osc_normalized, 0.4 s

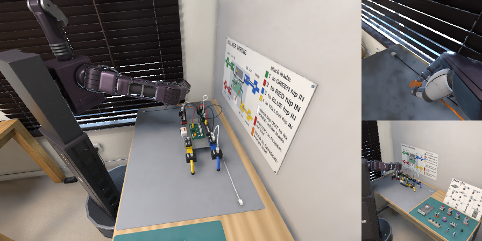R 445 -173 74, -46 23 -86, 48 88 -2, 4, tips 15 28 105, 13 51 106, 6 38 53, -8 35 47, -18 35 43. Base. Camera -259 -829 646, 64 49 -60, 56 -82 -8

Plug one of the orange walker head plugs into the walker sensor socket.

[-0.280, 0.047, 0.290, -0.148, -0.253, 0.297, 1.00, 0.001, 0.024, -0.012, 0.002, -0.015, -0.006, 0.000, 0.000, 0.000, 0.001, 0.009, -0.011, 0.000, 0.000, 0.000, 0.000, 0.000, 0.000]
